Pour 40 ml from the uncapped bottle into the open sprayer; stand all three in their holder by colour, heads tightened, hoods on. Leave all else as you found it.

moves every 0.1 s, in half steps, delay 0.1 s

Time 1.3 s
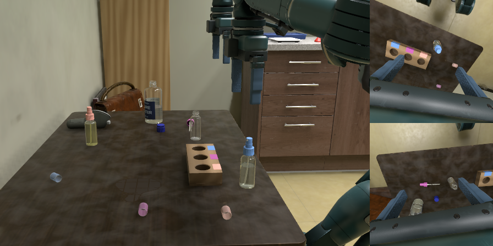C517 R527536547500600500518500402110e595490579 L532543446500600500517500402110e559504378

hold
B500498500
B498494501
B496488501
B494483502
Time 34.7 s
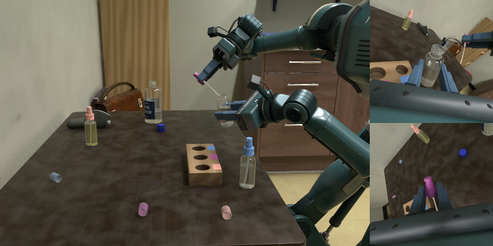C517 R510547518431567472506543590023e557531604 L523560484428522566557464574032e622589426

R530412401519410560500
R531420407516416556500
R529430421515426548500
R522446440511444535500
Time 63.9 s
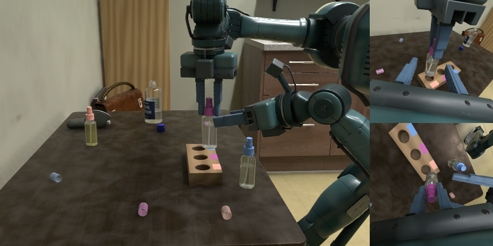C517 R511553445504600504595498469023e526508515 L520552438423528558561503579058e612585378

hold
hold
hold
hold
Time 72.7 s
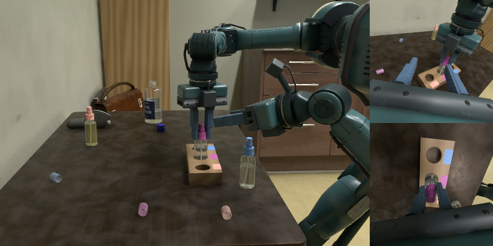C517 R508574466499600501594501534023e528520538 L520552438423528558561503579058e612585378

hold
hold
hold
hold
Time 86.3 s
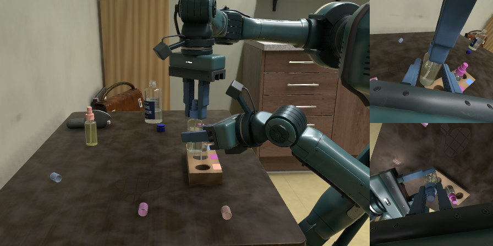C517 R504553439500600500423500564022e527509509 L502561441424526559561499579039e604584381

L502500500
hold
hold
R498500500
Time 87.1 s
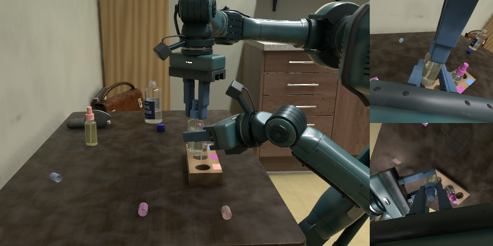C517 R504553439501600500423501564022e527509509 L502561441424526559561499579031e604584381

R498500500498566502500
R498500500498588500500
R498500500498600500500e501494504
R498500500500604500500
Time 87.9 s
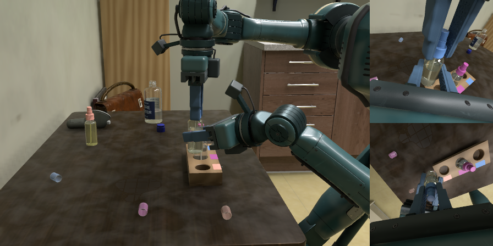C517 R504553439500600500528500596022e527509509 L502561441424527559561499579031e603584381

R498500502500608500500 Le506500501
R498500502498608500500
R498502502498608500500e501498506
R498498502498606498500
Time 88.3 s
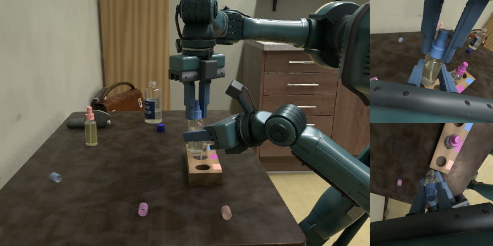C517 R504553439500600500591500541022e527509509 L503562441424527559561500579031e603584381

R498498502498606498500
R498500502498608498500
R500500502498608500500
R500500502498608500500e501494504
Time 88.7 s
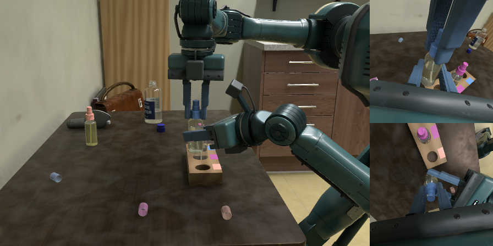C517 R504553439500600500597500477022e527509509 L503561441424527559562500579031e603584381

R500500502498606498500
R500500502498606498500
R500500502498608500500
R502500502496608501500
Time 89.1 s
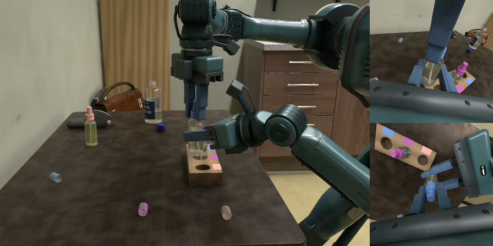C517 R504553439500600500555500417022e527508509 L503561441424527559562500579031e603585381

R502500500496606501500e499498506
R502500500496606501500
R502500500498606500500
R502502500496608501500
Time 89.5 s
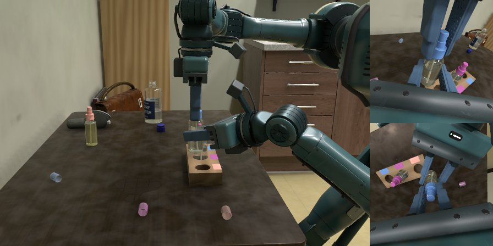C517 R504553439500600500483500402022e527508509 L503561441424526559561500579031e604584381

R500500500496606501500e499498504
R500500500496604501500
R500500500498604500500
R500502500496600501500e498498502
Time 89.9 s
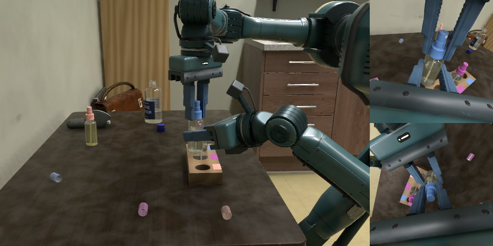C517 R504553439500600500420500440022e527508509 L503561441424526559562500579031e604584381

R500500498496582503500
R500500500498560502500
R498500500500532500500
R498500500500514500500
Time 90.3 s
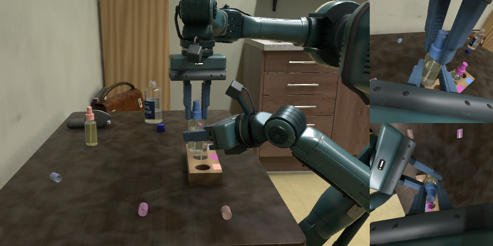C517 R504554439500600499400500492023e527508510 L503561441425526561563499578031e604583380

hold
hold
hold
hold
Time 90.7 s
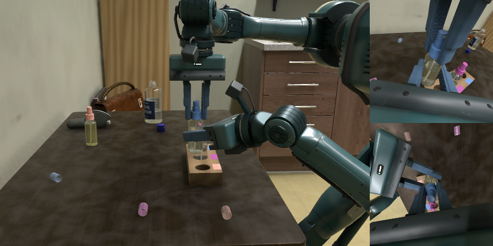C517 R504554439500600500400500496023e527508510 L503561441425526560562499578031e604583381

hold
hold
hold
hold
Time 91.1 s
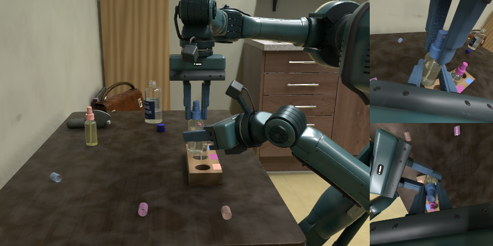C517 R504554439500600499400500496023e527508510 L503561441425526560562499578031e604583381

hold
hold
hold
hold
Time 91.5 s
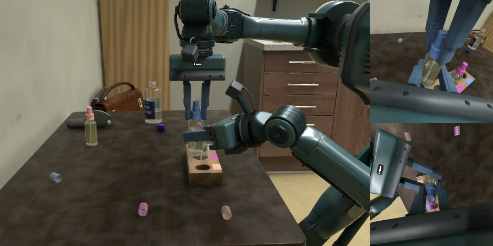C517 R504554439500600499400500496023e527508510 L503561441425526560562499578031e604583381

hold
hold
L500500498500496500527
hold
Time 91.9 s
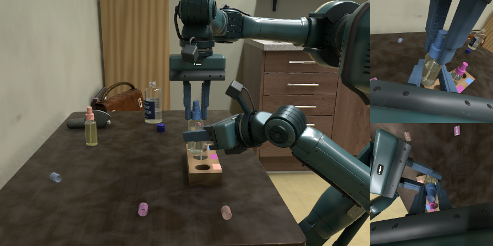C517 R504554439500600499400500496023e527508510 L503561441425526560562499578031e604583381

hold
hold
hold
hold
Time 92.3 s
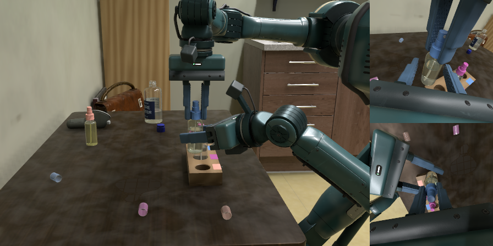C517 R504554439500600500400500498023e527508510 L503561441424526559561499579058e604584381

L506498497
R500498500 L513494492
R501488504500494500500 L524490482
R501470510500488500500 L536488472
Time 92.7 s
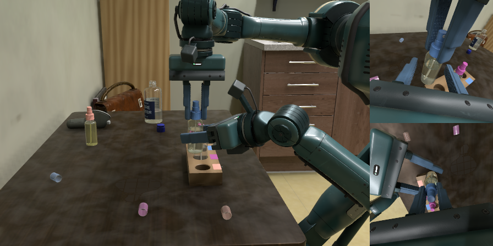C517 R504553439500600500400500497023e527508510 L504560440423526559561499579058e606584380

R501446518500480500500 L540488470
R502422528502470500500 L533488475
R501408536502458500500e510440525 L520494483
R501406546502446500500e517420536 L509496493
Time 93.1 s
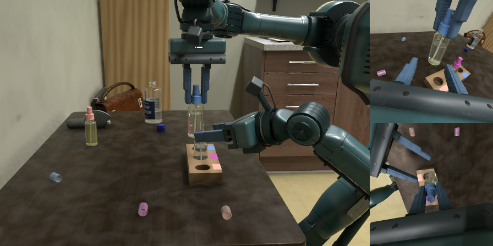C517 R504543443500600500401500484023e527504512 L511558434423526559561499579058e611583375

R500418557502434500500e519428546
R502440566502422500500e514454557
R503472574502410498500e510480567
R501506579502406498500e507504576 L500502500
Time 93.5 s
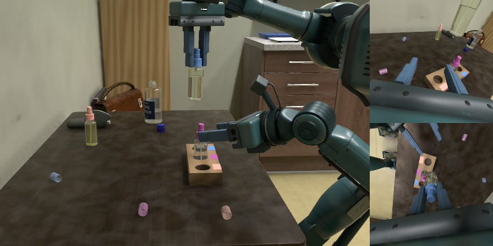C517 R504526454499600500419499441023e530490522 L512558433424526559561499579058e612584374

R501538577502408498500e503528578
R502566570502414500500e500548573
R500586559500426500500e501554563
R501602546500440498500e504556556
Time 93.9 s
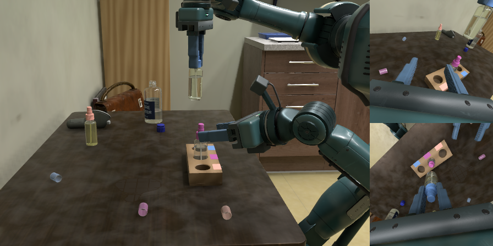C517 R505532469500600500471500404023e531495537 L512558433424526559561499579058e612584374

R501604538500452498500e504552542
R500600530500460500500e505552536
R499582522500470500500e506538527
R500558516500480500500
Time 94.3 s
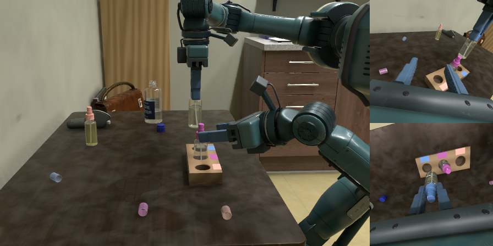C517 R505554478500600499508499400023e532506547 L512558433424526559561499579058e612584374

R501534510500488500500
hold
hold
hold
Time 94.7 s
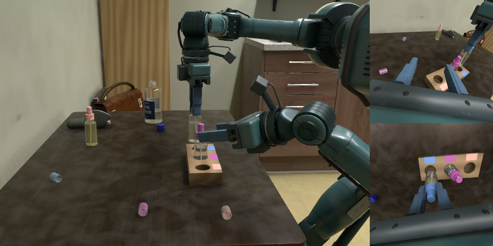C517 R505562480500600499518499402023e533510550 L512558433424526559561499579058e612584374

hold
hold
hold
hold
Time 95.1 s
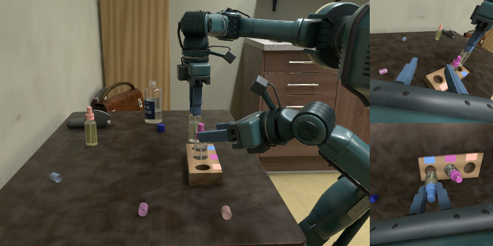C517 R505562480500600500518499402023e533510550 L512558433424526559561499579058e612584374

hold
hold
hold
hold
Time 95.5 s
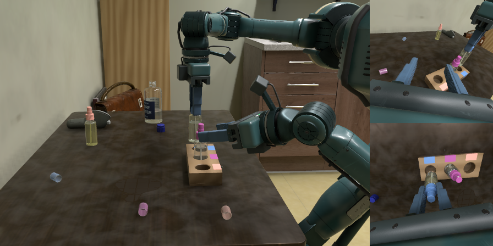C517 R505562480500600500518499402023e533510550 L512558433424526559561499579058e612584374

hold
hold
hold
hold
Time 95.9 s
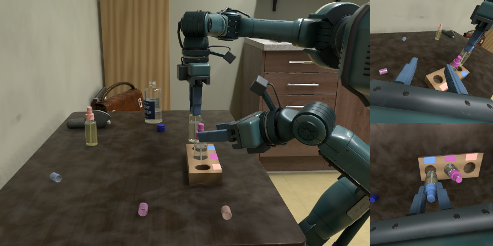C517 R505562480500600500518499402023e533510550 L512558433424526559561499579058e612584374

hold
R502502502
R506506501
R510512503
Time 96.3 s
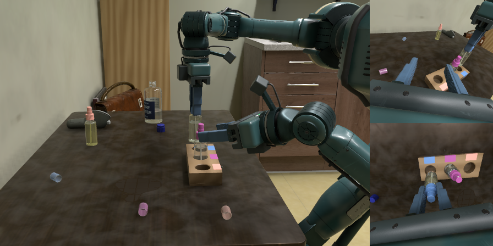C517 R505562480500600500518499402023e533510550 L512558433424526559561499579058e612584374

R512514502
R510518503
R508522503502500500500
R504526501
